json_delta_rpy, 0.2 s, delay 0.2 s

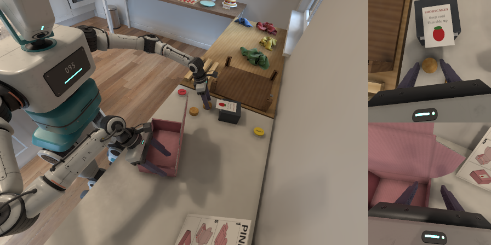R 553 -149 114, 61 7 -79, 11 -99 0, 76. L 669 337 35, 41 3 -91, 6 -100 0, 69. Base. Camera 652 -439 740, -9 63 -77, 97 24 8

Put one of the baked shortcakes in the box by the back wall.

{"left": {"position": {"x": -0.1, "y": -0.2, "z": -5.3}}}
